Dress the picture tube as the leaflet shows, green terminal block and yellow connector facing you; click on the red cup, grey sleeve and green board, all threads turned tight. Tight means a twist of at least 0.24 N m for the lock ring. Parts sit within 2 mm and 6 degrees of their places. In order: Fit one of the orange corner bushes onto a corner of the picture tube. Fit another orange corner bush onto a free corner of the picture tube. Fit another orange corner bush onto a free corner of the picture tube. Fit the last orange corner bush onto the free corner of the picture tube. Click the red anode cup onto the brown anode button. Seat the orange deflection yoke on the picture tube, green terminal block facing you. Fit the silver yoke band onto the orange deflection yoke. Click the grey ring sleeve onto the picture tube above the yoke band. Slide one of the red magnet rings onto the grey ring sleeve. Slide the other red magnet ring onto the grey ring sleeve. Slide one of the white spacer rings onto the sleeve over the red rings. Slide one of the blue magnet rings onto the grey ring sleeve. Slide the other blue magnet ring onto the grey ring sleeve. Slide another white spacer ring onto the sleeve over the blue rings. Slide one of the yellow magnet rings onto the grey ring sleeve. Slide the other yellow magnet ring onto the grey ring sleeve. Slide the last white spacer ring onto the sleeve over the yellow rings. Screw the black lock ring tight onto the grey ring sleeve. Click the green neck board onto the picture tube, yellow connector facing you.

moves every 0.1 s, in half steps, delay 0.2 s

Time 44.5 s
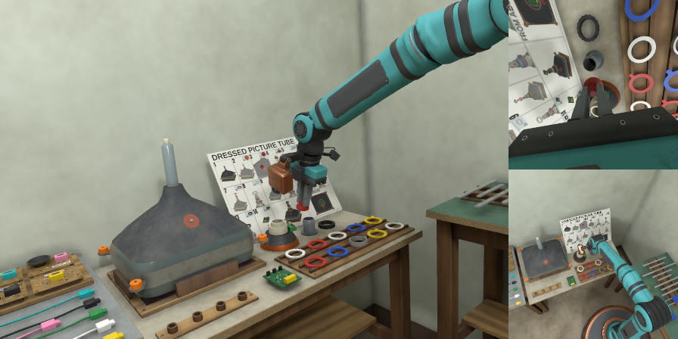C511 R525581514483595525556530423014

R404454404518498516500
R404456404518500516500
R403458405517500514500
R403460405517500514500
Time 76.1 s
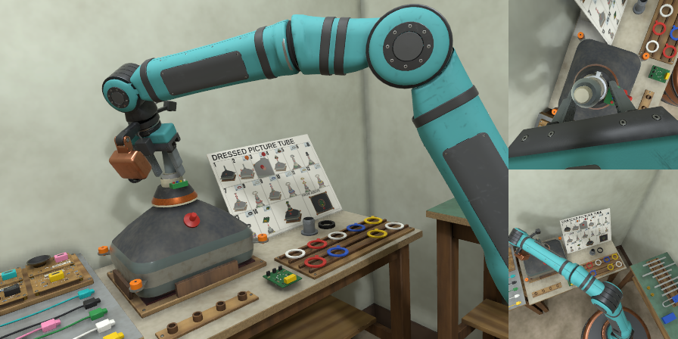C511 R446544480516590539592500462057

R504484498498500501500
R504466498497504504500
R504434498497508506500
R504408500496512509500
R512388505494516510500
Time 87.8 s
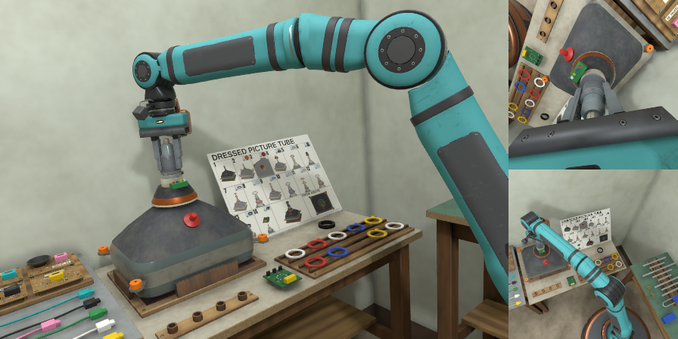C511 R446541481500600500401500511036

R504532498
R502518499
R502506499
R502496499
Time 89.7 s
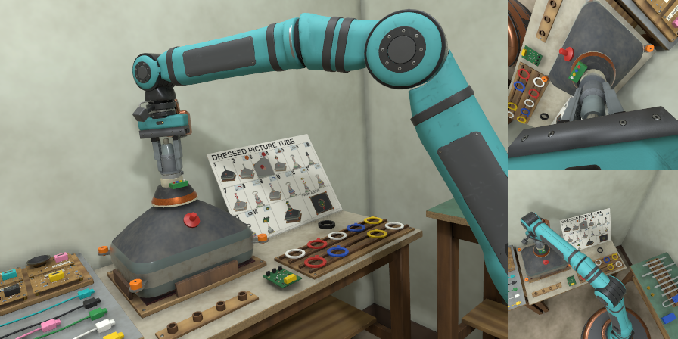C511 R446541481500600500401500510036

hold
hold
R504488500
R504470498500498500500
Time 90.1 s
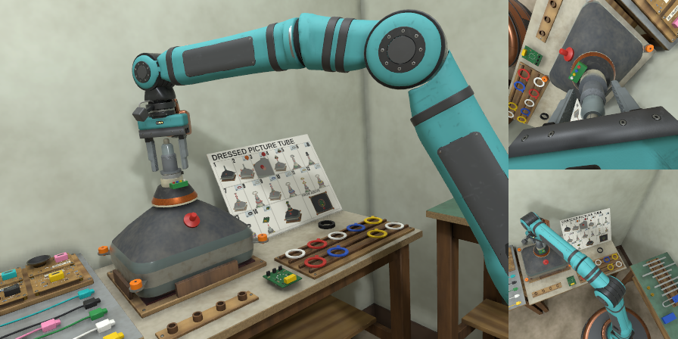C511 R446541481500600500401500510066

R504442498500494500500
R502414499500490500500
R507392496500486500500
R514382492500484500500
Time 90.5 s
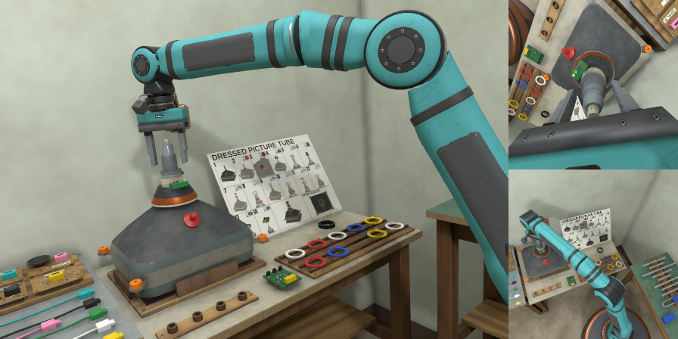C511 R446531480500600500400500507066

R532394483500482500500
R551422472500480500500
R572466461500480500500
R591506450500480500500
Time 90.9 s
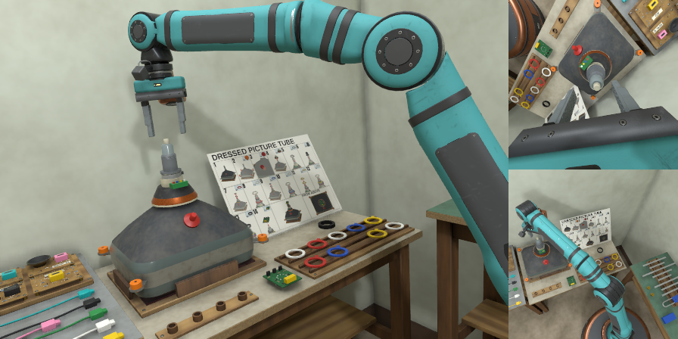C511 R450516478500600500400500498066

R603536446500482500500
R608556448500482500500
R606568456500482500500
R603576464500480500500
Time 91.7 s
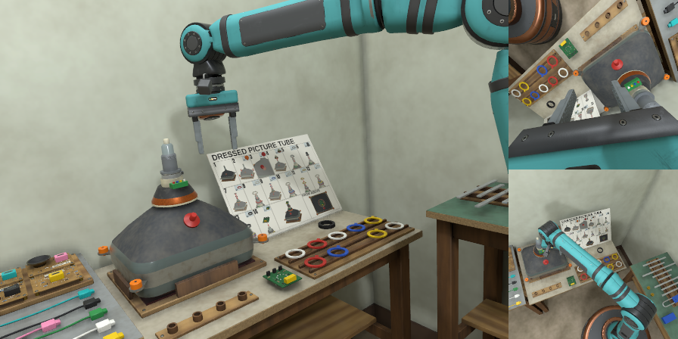C511 R483534466500600500403500475066

R592598498500482500500
R590600501500482500500
R586600503500482500500
R587602505500482500500
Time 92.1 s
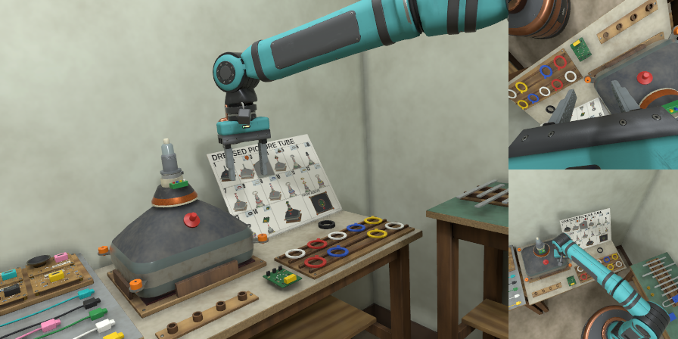C511 R500554465500600500407500464066

R587602505500482500500
R587602505500482500500
R584602504500482500500
R583604505502482499500
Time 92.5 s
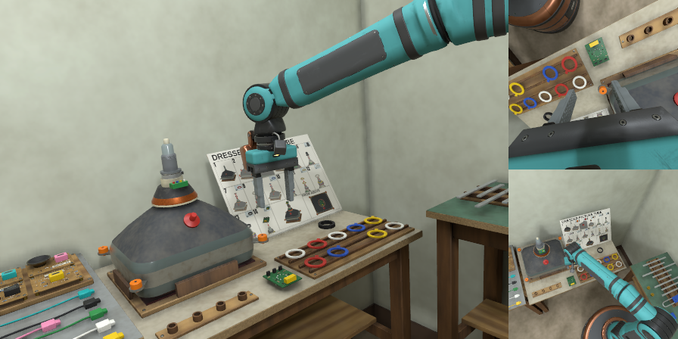C511 R514571466500600500411500454066

R575606505502482499500
R568606504502482499500
R551596502500486500500
R533576502500490500500
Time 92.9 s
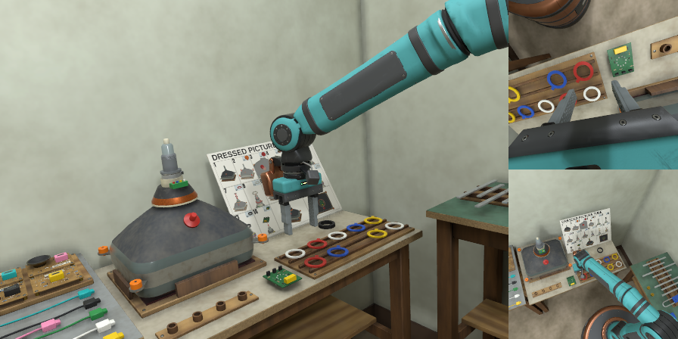C511 R525587467500600500416500446066

R518552499500494500500
R508530498
R504514498501498502500
R502504499
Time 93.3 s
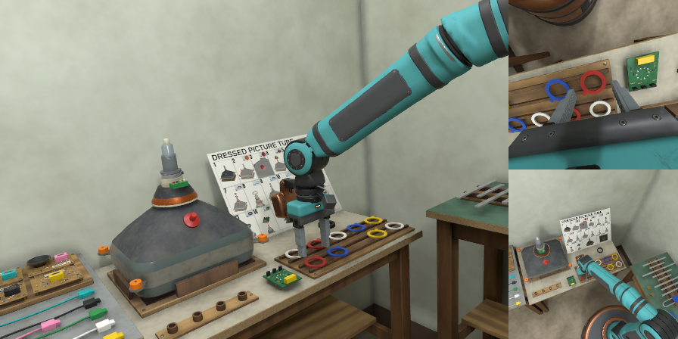C511 R529598467500600500419500442066

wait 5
R500498500
hold
hold
hold
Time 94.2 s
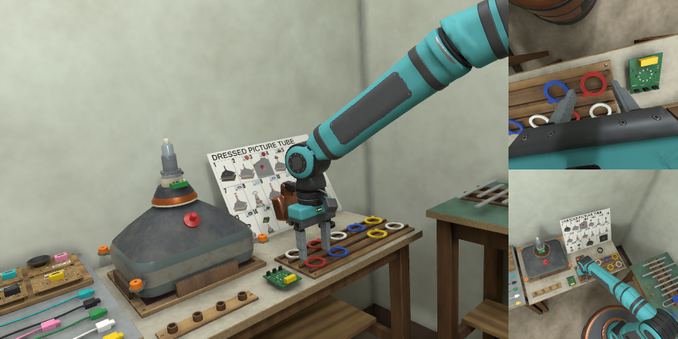C511 R529599467500600500419500441066

R501508497
R502518499
R502528499
R500528500
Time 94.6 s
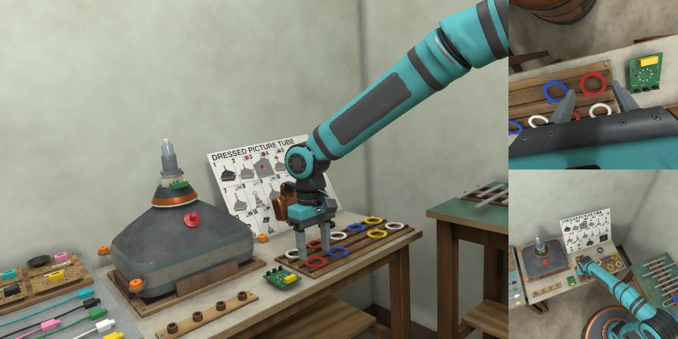C511 R529601467500600500419500441066

R502518499
R502508499
R502500499
R502498499500500500479
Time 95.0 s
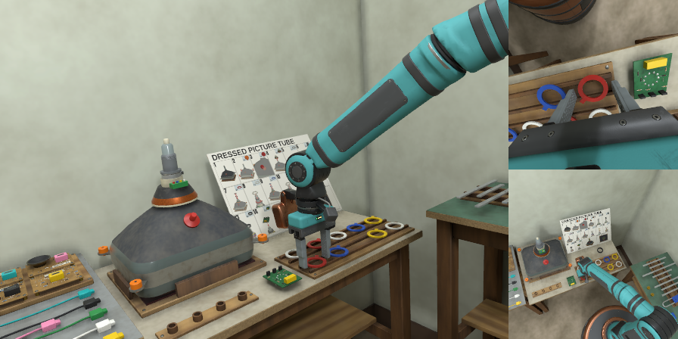C511 R529605467500600500419500441066

hold
hold
hold
R502496499
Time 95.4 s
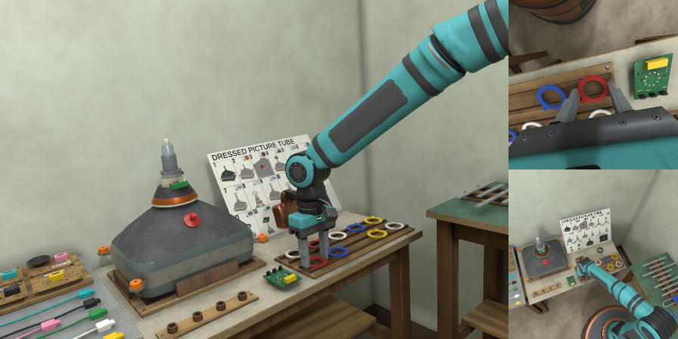C511 R529605467500600500419500441052

R500484500500502500490
R497466499
R485434501500508500500
R471406505500512500500
R450388509500518500500
R433382511500520500500
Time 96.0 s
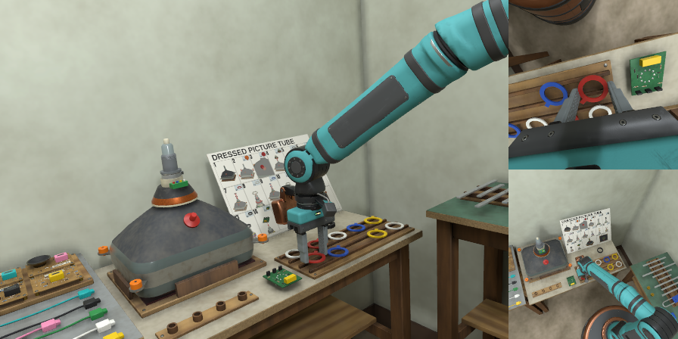C511 R527598467500600500417500444052

R422382511500522500500
R415384512500522500500
R414386513500522500500
R412388514500522500500
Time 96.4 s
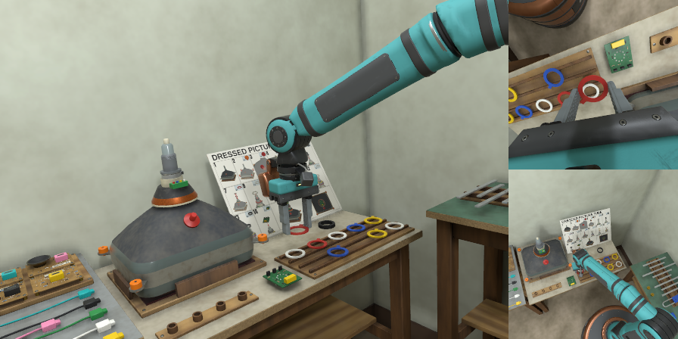C511 R516579469500600500411500454052

R413386516500522500500
R412386514500522500500
R415386515500522500500
R414388513498522501500
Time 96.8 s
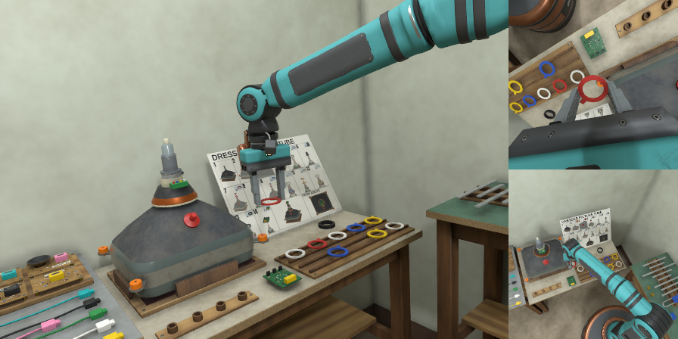C511 R499558472501600500406501467052

R412388514498522501500
R410388515501524502500
R407392517501524502500
R404396516500524500500
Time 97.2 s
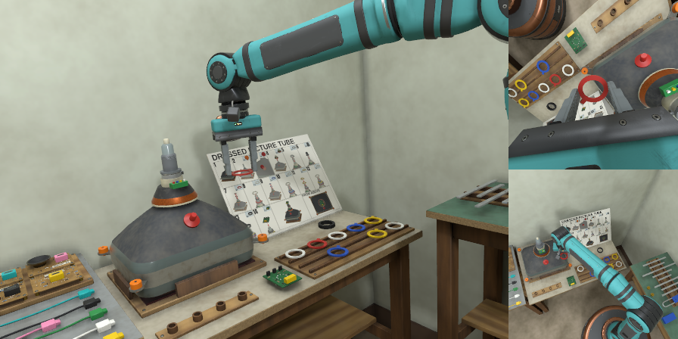C511 R484539474500600500402500480052

R398404517500524500500
R391414518500524500500
R383434518500522500500
R382456521498522501500
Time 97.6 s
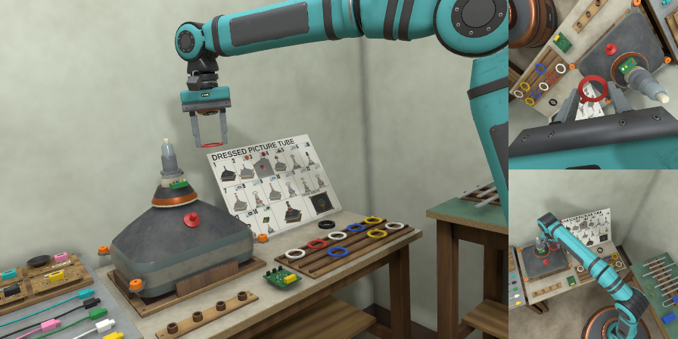C511 R467522477501600500400501494052

R398484517498518501500
R423504513498514501500
R455512506501508502500
R480512504
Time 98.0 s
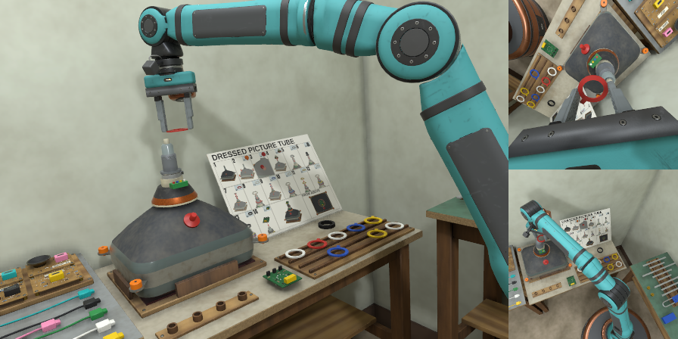C511 R449518480501600500400501505052

hold
hold
hold
hold
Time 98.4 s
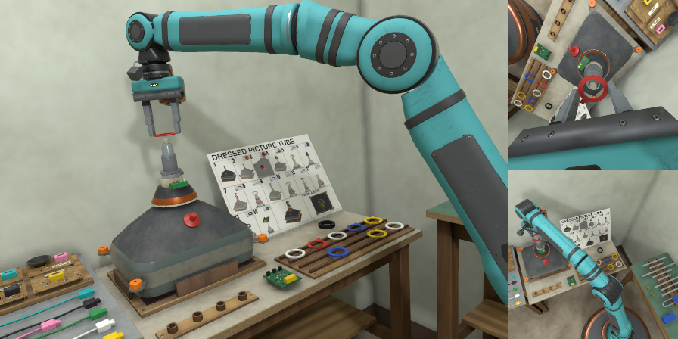C511 R446520480500600500400500507052

hold
R502508499
R503520501
R503542501502500499500
R503556501
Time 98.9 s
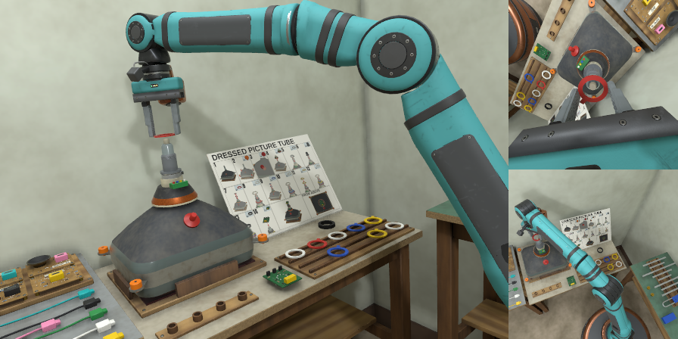C511 R446521481500600500400500507052

R504556498
R504546498
R504528498
R504516498
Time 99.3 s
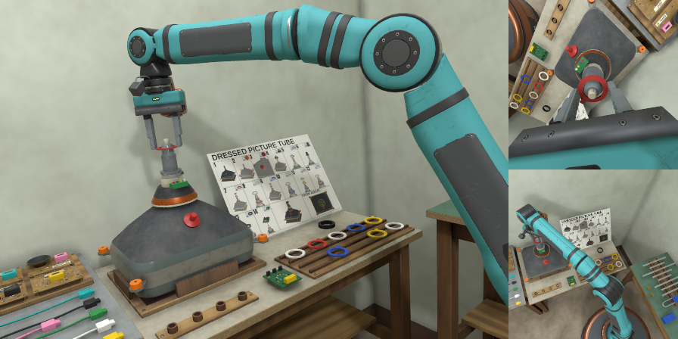C511 R446530481501600501400501507052

hold
hold
hold
hold
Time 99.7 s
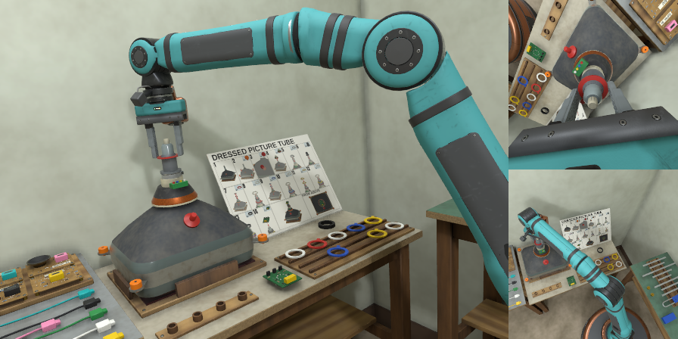C511 R446533481501600501400501507052

hold
hold
R504496500
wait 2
R503504501
R502512499
R502526499
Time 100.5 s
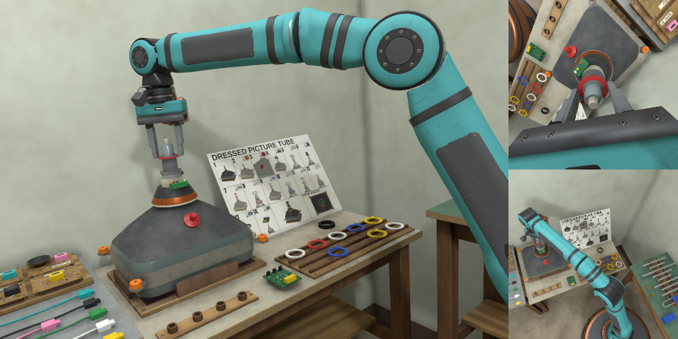C511 R446533481501600501400501507052

R504536498
R504536500
R504528500
R503514501
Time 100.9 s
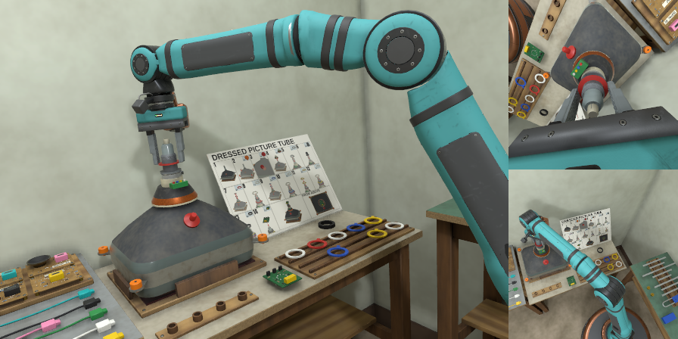C511 R446539481501600501400501507052

R502504499501500502513
hold
hold
hold
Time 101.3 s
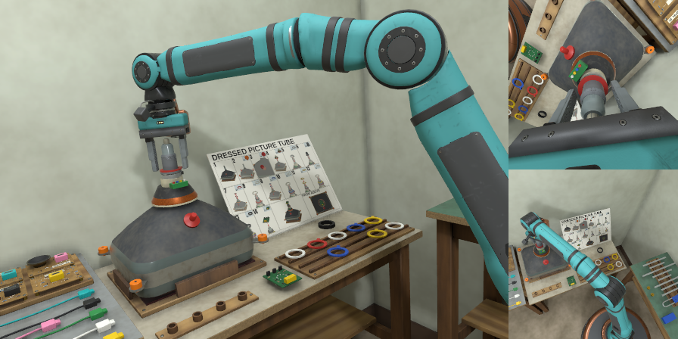C511 R446541481500600501400500507065

R502494499
R502484499
R504468498498496501500
R504436498498492501500
R504408500500490500500
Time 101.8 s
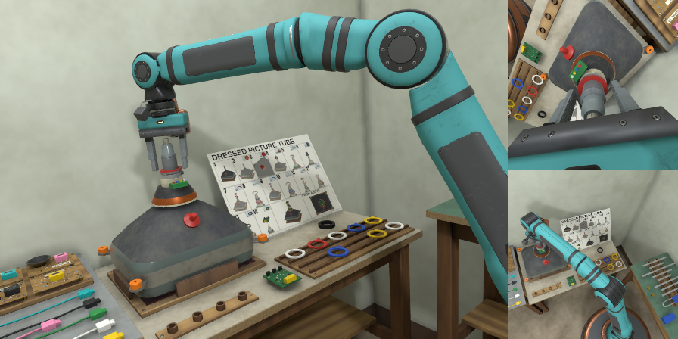C511 R446540481500600501400500507065

R514386501500486500500
R527386504500484500500
R554408507500480500500
R578438510500480500500
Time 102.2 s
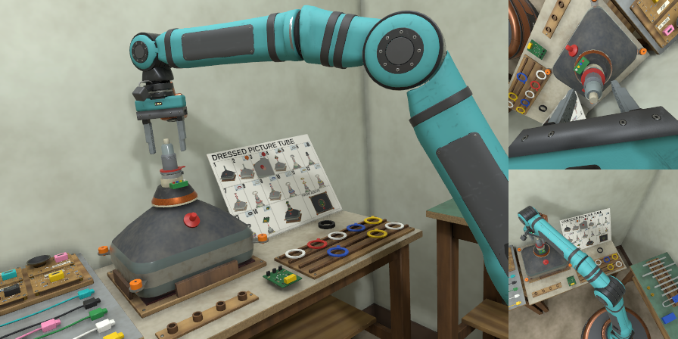C511 R448523481500600501400500499065

R604480512500480500500
R619510513500482500500
R625538516500482500500
R625550516500482500500
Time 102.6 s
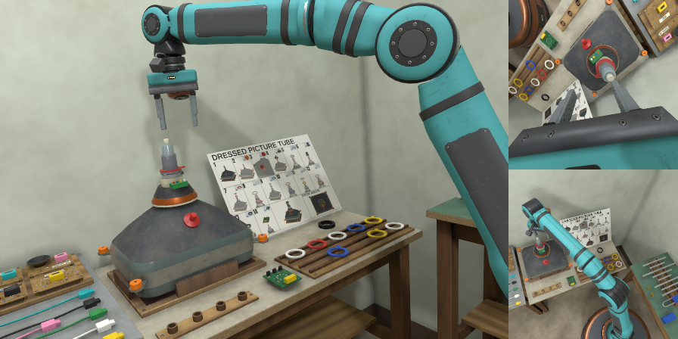C511 R463517483500600501401500488065

R620562516500482500500
R617568514500482500500
R612576514500482500500
R608582514500482500500
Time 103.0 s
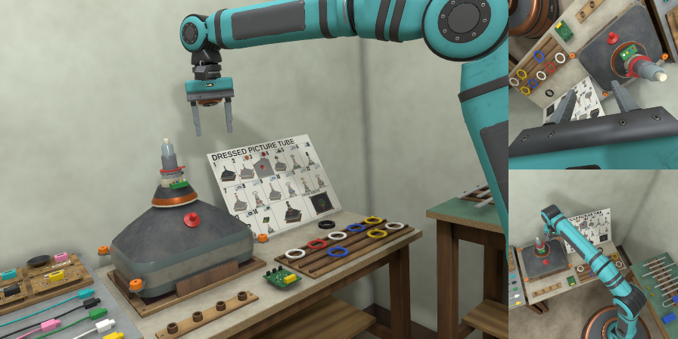C511 R480525486500600500402500478065

R602588513500482500500
R597594511502482499500
R590598510502484499500
R585604510501484497500
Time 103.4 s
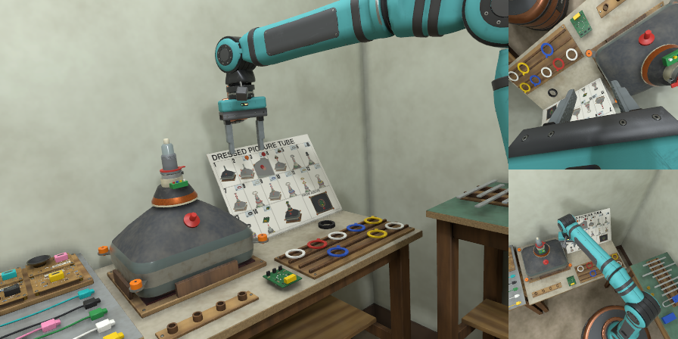C511 R498540488499600500405499468065

R583606510500484500500
R580608509500482500500
R580608509500482500500
R578608510500482500500
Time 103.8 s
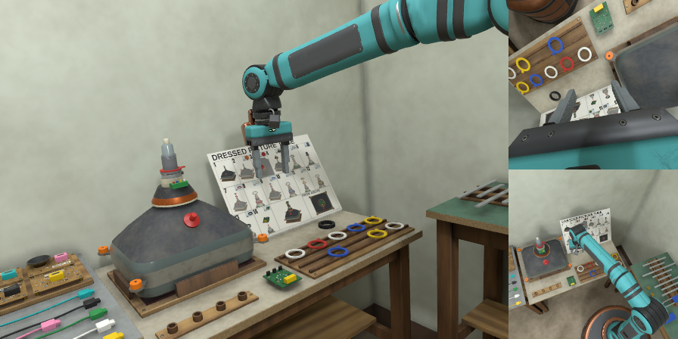C511 R512558490500600500409500459065

R576610511500484500500
R573612508500484500500
R566612508502484499500
R556608506502486499500
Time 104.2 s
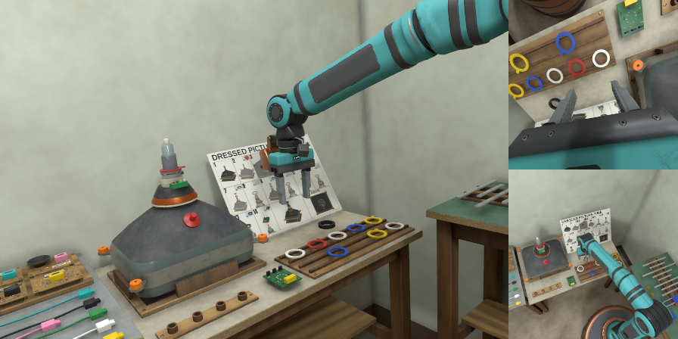C511 R525577492500600500413499450065

R540590503502488499500
R526570502500492500500
R513542500500494500500
R506524499
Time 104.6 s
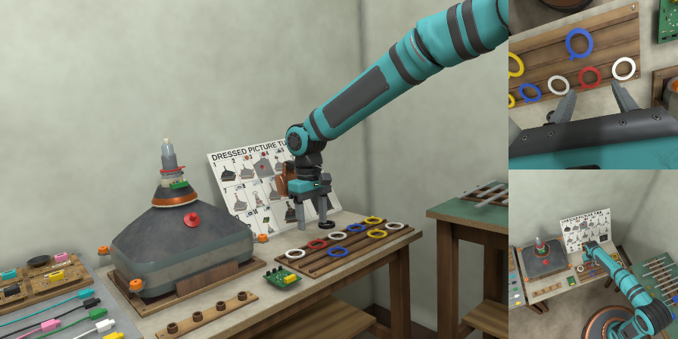C511 R533595494500600500418500443065

hold
hold
hold
hold
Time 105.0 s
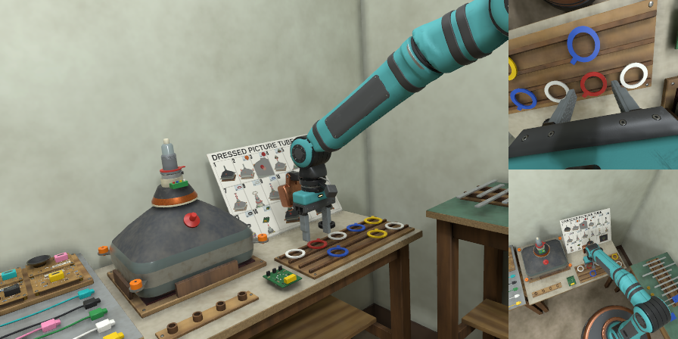C511 R534599494500600500419500441065

hold
R500498500
R499498498
hold
R499498498
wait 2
R502508499
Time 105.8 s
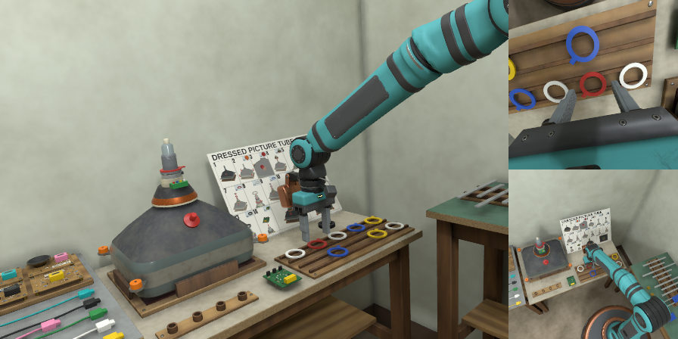C511 R534599494500600500419500441065

R502518499
R502528499
R502528499
R502520499
hold
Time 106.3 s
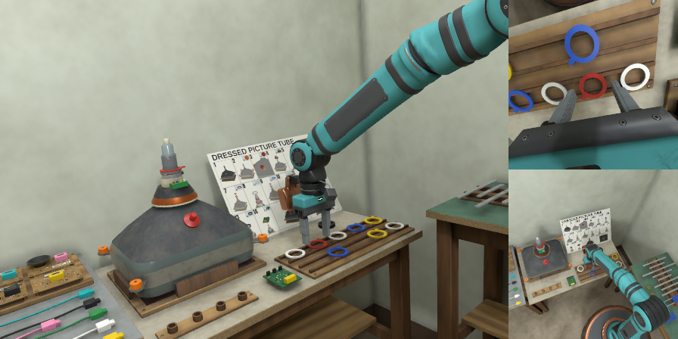C511 R534603494500600500419500441065

hold
R502498499500500500479
hold
hold
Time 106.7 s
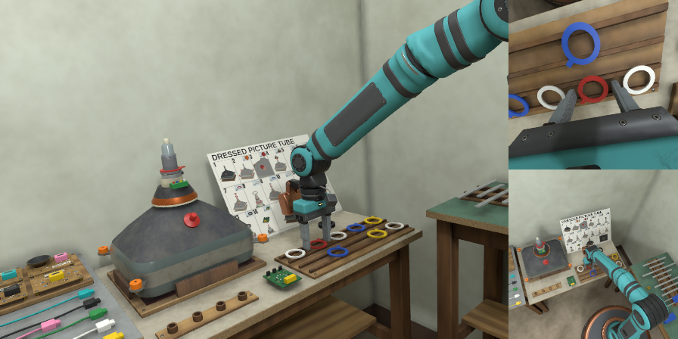C511 R534605494500600500419500441055

hold
R502494499
R499484498
R497468499500502500500
R486440496500508500500
